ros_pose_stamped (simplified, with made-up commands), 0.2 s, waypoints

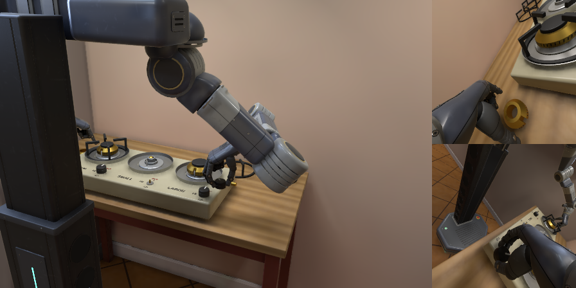R 316 -236 135, 1 -1 -100, -42 91 -1, 29, tips 15 24 124, 24 67 125, 7 68 125, -10 42 56, -22 41 51. L 521 487 63, 0 0 -100, -77 64 0, 71, tips 15 13 123, 15 -103 125, 6 -44 74, -10 -40 66, -22 -39 59. Base. Camera -564 -544 637, 87 32 -37, 36 -93 3
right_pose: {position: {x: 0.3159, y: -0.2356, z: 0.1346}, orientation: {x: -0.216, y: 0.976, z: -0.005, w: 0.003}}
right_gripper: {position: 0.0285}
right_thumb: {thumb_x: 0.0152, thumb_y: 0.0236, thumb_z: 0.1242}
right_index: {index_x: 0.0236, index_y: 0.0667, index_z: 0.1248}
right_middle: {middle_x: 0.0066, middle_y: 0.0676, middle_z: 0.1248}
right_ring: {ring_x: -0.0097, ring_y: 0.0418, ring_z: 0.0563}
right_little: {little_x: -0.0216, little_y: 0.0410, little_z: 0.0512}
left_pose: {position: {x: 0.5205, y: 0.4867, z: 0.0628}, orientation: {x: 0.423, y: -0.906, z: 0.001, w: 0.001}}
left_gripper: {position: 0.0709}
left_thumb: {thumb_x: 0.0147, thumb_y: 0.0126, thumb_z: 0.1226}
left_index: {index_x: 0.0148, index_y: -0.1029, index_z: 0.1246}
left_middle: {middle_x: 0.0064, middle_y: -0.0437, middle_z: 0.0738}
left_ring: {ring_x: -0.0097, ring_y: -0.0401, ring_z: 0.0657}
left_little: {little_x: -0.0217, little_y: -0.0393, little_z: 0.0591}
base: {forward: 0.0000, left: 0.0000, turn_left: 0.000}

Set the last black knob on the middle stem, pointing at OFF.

right_pose: {position: {x: 0.3150, y: -0.1799, z: 0.1353}, orientation: {x: -0.139, y: 0.990, z: -0.002, w: 0.003}}
right_gripper: {position: 0.0138}
right_thumb: {thumb_x: 0.0162, thumb_y: 0.0396, thumb_z: 0.1202}
right_index: {index_x: 0.0226, index_y: 0.0601, index_z: 0.1232}
right_middle: {middle_x: 0.0063, middle_y: 0.0601, middle_z: 0.1223}
right_ring: {ring_x: -0.0107, ring_y: 0.0425, ring_z: 0.0558}
right_little: {little_x: -0.0212, little_y: 0.0411, little_z: 0.0518}
left_pose: {position: {x: 0.5203, y: 0.4868, z: 0.0632}, orientation: {x: 0.423, y: -0.906, z: 0.001, w: 0.001}}
left_gripper: {position: 0.0711}
left_thumb: {thumb_x: 0.0148, thumb_y: 0.0127, thumb_z: 0.1225}
left_index: {index_x: 0.0149, index_y: -0.1054, index_z: 0.1235}
left_middle: {middle_x: 0.0064, middle_y: -0.0437, middle_z: 0.0739}
left_ring: {ring_x: -0.0098, ring_y: -0.0399, ring_z: 0.0651}
left_little: {little_x: -0.0215, little_y: -0.0393, little_z: 0.0592}
